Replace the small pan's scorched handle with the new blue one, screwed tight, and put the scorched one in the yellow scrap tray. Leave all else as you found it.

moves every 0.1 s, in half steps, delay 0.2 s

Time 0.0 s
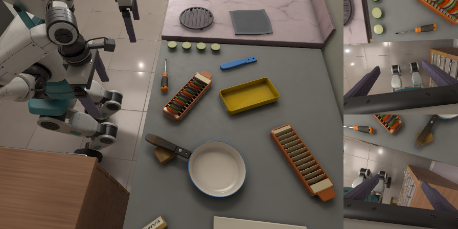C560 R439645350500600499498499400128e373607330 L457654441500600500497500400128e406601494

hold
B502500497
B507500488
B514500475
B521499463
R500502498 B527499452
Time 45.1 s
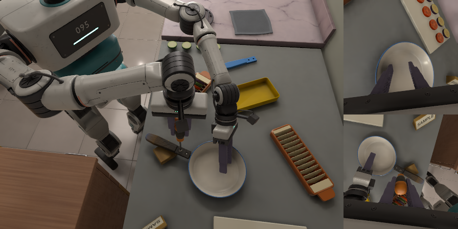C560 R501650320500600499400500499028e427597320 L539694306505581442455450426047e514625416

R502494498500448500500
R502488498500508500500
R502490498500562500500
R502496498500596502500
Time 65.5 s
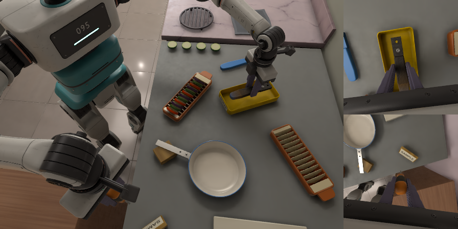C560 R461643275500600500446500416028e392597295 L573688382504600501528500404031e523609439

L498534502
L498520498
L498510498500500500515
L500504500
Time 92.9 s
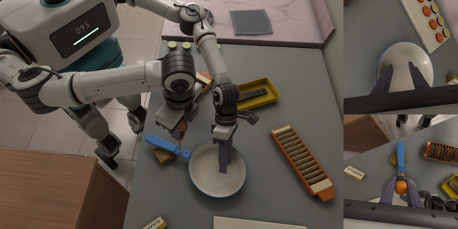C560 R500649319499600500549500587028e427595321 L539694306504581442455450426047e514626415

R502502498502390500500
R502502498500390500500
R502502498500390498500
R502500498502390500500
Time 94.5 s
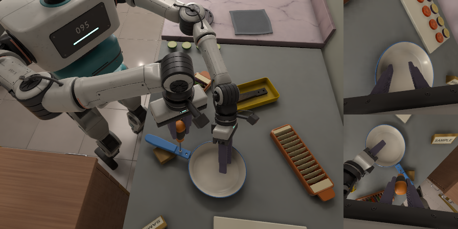C560 R500650319500600499408500460028e427598319 L539694306504581442455450426047e514626415

R502508496500594502500
R502508498500610502500
R502508498500612502500e498492502
R502508498500612502500
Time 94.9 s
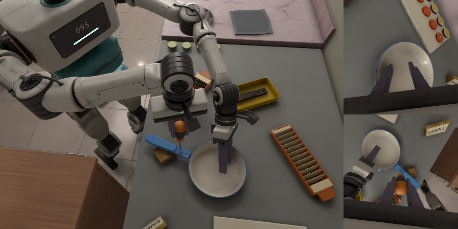C560 R500650319500600499400500493028e427598319 L539694306504581442455450426047e514626415

R502508498500612502500
R502508498500614502500
R502508498500614502500
R502508498500612502500
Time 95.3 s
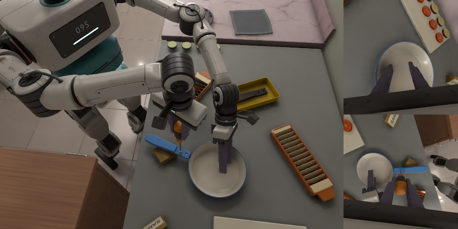C560 R500650319500600500427500569028e427597320 L539694306504581442455450426047e514626415

R502508498500612502500
R502508498498614502500
R502508498498614502500
R502508498500612502500
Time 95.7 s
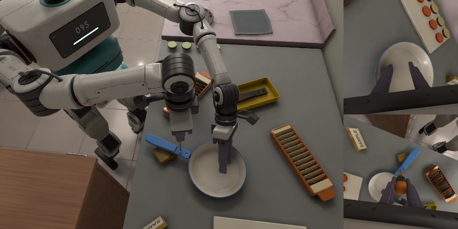C560 R500650319500600500502500600028e427596320 L539694306504581442455450426047e514626415

R502508498500612502500
R502508498500612502500
R502508498500612502500
R502508498500614502500
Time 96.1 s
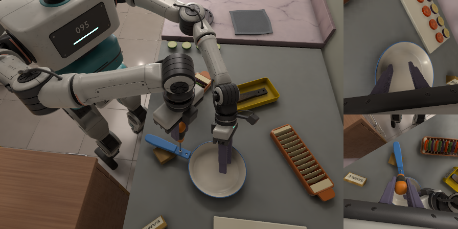C560 R500650319500600500576500565028e427595320 L539694306504581442455450426047e514626415

R502508498500614502500
R502508498500612502500
R502508498500612502500
R502508498500614502500
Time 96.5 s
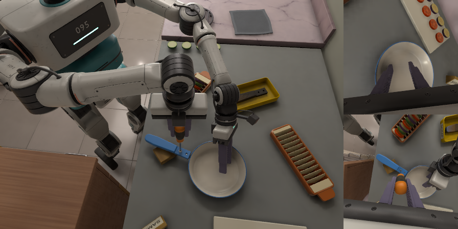C560 R500650319500600500599500487028e426594320 L539694306504581442455450426047e514626415

R502506498500604502500
R502500498500552500500
R502492498500494500500
R502490498500442500500
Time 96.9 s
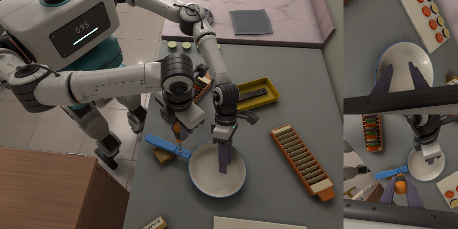C560 R500650319500600500559500419028e426593320 L539694306504581442455450426047e514626415

R502496500500406500500
R502500498500394500500
R502502498500392500500
R502502500500390500500
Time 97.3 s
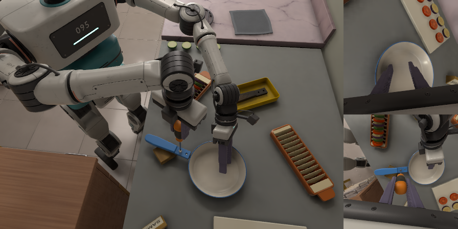C560 R500649319500600500583500445028e426593321 L539694306504581442455450426047e514626415

R502502498500390498500
R502502498500390498500
R502502498500390500500
R502502498500390500500
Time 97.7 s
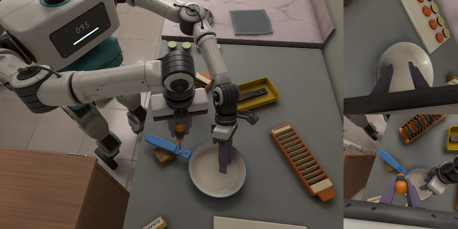C560 R500649319500600500597500524028e427594320 L539694306504581442455450426047e514626415

R502500498500390500500
R502502498500390500500
R502502500502390500500
R502502498502390500500
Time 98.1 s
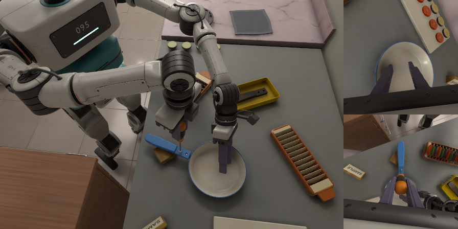C560 R500649319500600499547501588028e427595320 L539694306504581442455450426047e514626415

R502502498500390500500
R502502500500390500500
R502500498500390500500
R502500498500390500500
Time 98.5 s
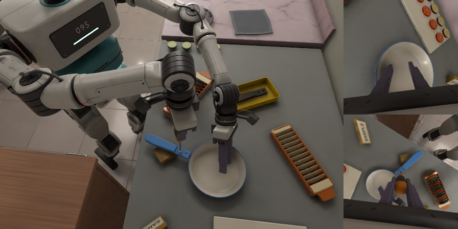C560 R500649319500600500466500594028e427596320 L539694306504581442455450426047e514626415

R502502498502390500500
R502502498502390500500
R502502498500390500500
R502502498500390500500
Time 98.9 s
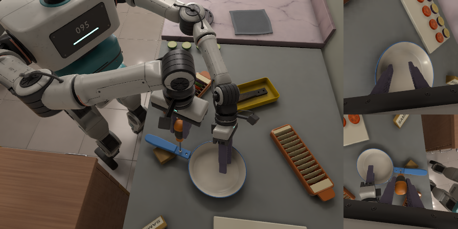C560 R500649319500600499407500538028e427597320 L539694306504581442455450426047e514626415

R502504498500396500500
R502512500500424500500
R500516500500454500500
R500512498500478500500
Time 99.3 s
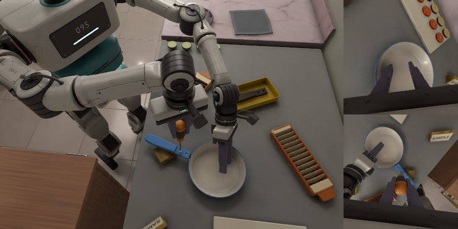C560 R500649319500600499409500458028e427598320 L539694306504581442455450426047e514626415

R502508496
hold
hold
R502508498500548502500
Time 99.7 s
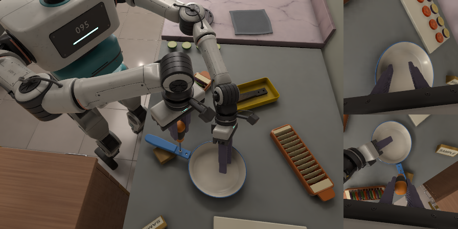C560 R500650319501600499421500439028e427599319 L539694306504581442455450426047e514626415

R502508496500594502500e500494504
R502508496500610502500e496492502
R502508498500614502500
R502508498500614502500
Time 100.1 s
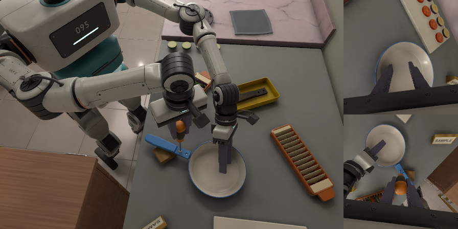C560 R500650319500600499405500469028e427598319 L539694306504581442455450426047e514626415

R502508498500612502500
R502508498500612502500
R502508498498614502500
R502508498498614502500
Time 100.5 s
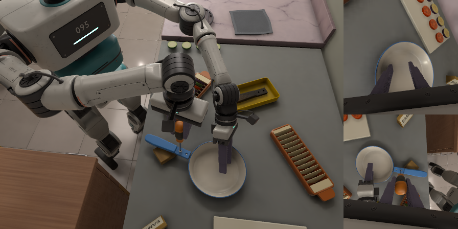C560 R500650319500600500413500550028e427597320 L539694306504581442455450426047e514626415

R502508498500612500500
R502508496500612500500
R502508498500614502500
R502508498500614502500
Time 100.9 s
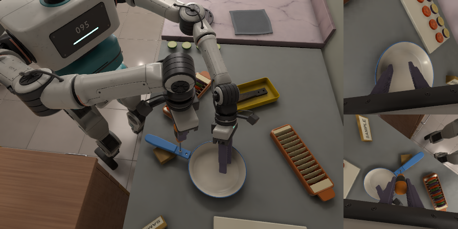C560 R500650319500600500479500598028e427596320 L539694306504581442455450426047e514626415

R502508498498612502500
R502508498500612502500
R502508498500614502500
R502508498500614502500
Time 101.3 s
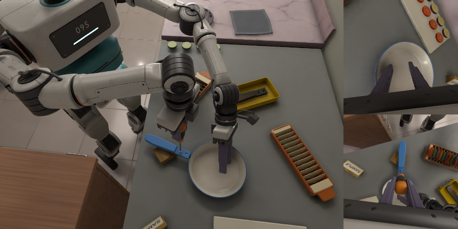C560 R500650319500600500559500581028e427596320 L539694306504581442455450426047e514626415

R502508498500612502500
R502508498500612502500
R502508498500614502500
R502508498500614502500
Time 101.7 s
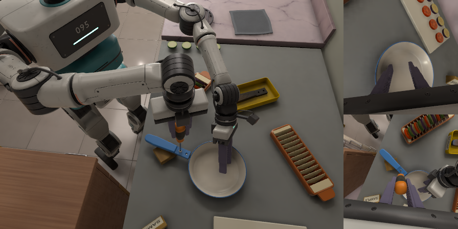C560 R500650319500600500599500511028e426595320 L539694306504581442455450426047e514626415

R502508496500602502500
R502500498500552500500
R502492498500494500500
R502492498500442500500
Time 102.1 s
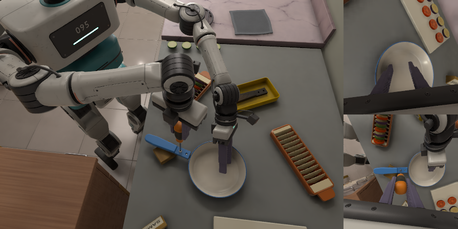C560 R500650319500600500576500436028e426594320 L539694306504581442455450426047e514626415

R502496498500408500500
R502500498500394500500
R502502498500390500500
R502502500500390500500
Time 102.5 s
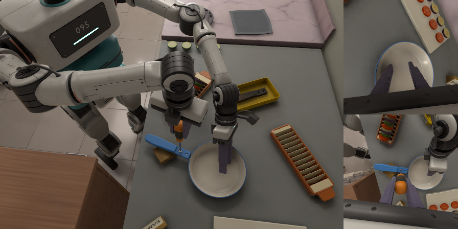C560 R500649319500600500594500466028e426594320 L539694306504581442455450426047e514626415

R502502500500390500500
R502502498500390500500
R502502498502390500500
R502500498502390498500
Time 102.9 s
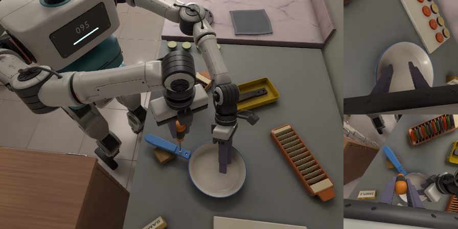C560 R500649319499600500589501546028e427595321 L539694306504581442455450426047e514626415

R502502498502390498500
R502502498500390500500
R502502498500390500500
R502502498500390500500
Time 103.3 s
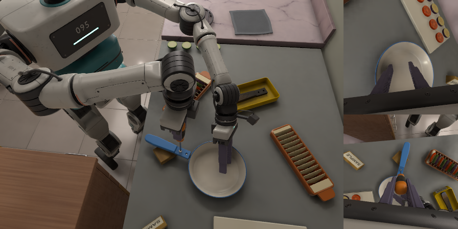C560 R500649319500600500525500597028e427596320 L539694306504581442455450426047e514626415

R500502498500390500500
R502500498500390500500
R502500498502390500500
R502502500502390500500
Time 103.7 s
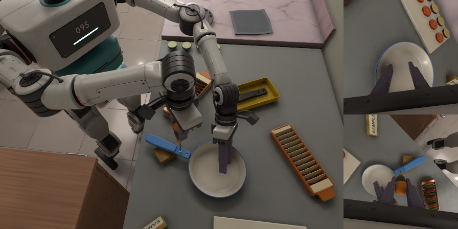C560 R500649319500600499445501583028e427597320 L539694306504581442455450426047e514626415

R502502498500390500500
R502502498500392500500
R502502498500392500500
R502502498500390500500
